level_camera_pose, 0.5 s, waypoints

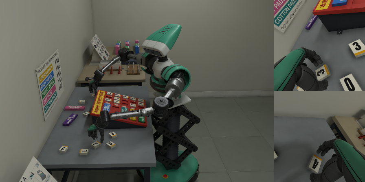R -381 921 2055, 0 100 0, -57 0 82, 57, tips 15 11 124, 24 82 126, 6 83 125, -10 40 65, -21 39 59. L -249 916 1357, 1 100 0, 71 0 -70, 47, tips 15 -16 124, 24 -77 125, 6 -78 125, -10 -40 66, -21 -39 59. Base. Camera 967, -1 41 91, 100 2 0
R405730764500600500443500582057t500500500i500500500m500500500r500500500l500500500 L438729589501600500571500430047t500500500i500500500m500500500r500500500l500500500 B500500500

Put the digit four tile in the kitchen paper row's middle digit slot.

R405736766500600499444501583045t500507500i500494500m500494500 L438729589501600500571500430046m500499500
